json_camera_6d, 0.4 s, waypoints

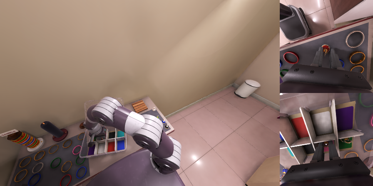R -283 333 697, 0 72 70, -99 10 -11, 19. L -571 543 487, 1 72 70, -100 -1 3, 24. Base. Camera 1615, 0 -72 -70
{"right": {"position": [-0.283, 0.333, 0.697], "rotation": [0.154, 0.691, -0.706, -0.988, 0.104, -0.113], "gripper": 0.019}, "left": {"position": [-0.571, 0.543, 0.487], "rotation": [-0.031, 0.697, -0.717, -0.999, -0.015, 0.029], "gripper": 0.024}, "base": [0.000, 0.000, 0.000]}

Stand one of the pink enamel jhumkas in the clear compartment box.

{"right": {"position": [-0.283, 0.334, 0.698], "rotation": [0.154, 0.691, -0.706, -0.988, 0.104, -0.113], "gripper": 0.030}, "left": {"position": [-0.571, 0.543, 0.487], "rotation": [-0.031, 0.696, -0.717, -1.000, -0.018, 0.026], "gripper": 0.000}, "base": [0.000, 0.000, 0.000]}
